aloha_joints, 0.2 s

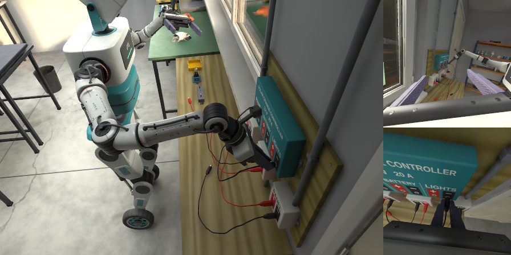R joints 80 66 -65 68 83 -66 -4, 636 -528 321, 61 4 -79, 6 -100 -1, 16. L joints 0 54 23 129 -56 58 -21, 393 177 457, 39 -92 -7, -87 -39 31, 128. Torso joints 388. Base. Camera 449 -1022 948, -5 73 -68, 100 0 -7
[0.007, 0.938, 0.395, 2.243, -0.982, 1.010, -0.364, 1.00, 1.405, 1.158, -1.134, 1.186, 1.450, -1.160, -0.072, 0.12, 0.388, 0.000, 0.000, 0.000]

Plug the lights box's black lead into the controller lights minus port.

[0.018, 0.943, 0.378, 2.235, -0.984, 1.006, -0.366, 1.00, 1.405, 1.115, -1.133, 1.131, 1.436, -1.127, -0.085, 0.00, 0.388, 0.000, 0.000, 0.000]
